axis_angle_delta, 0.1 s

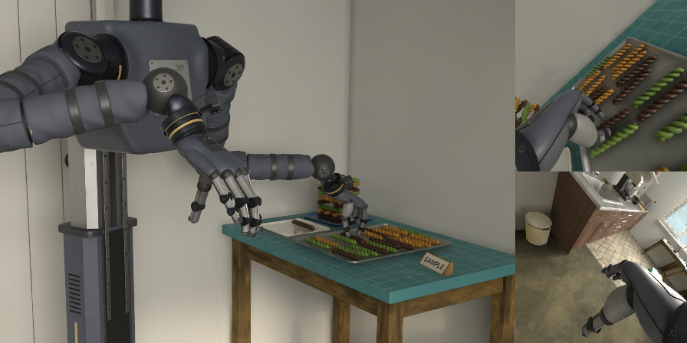R 490 -307 283, 0 0 -100, 100 0 0, 96, tips 15 -12 123, 21 106 124, 4 106 125, -13 107 122, -28 104 102. L 222 663 27, 0 0 -100, -44 -90 0, 10, tips 15 -29 124, 15 -65 126, 6 -44 74, -10 -40 66, -21 -39 60. Base. Camera 1151 -1181 541, -56 81 -16, 82 57 0

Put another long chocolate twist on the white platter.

right position: 0.0 0.0 0.0
left position: 0.0 0.0 -0.8; rotation: 0.58 -0.71 0.39 0.1; gripper: 0.4; thumb: 0.0 -0.5 0.0; index: 0.0 0.5 0.0; middle: 0.0 0.0 0.0; little: 0.0 0.0 0.0
base: 0.0 0.0 0.0
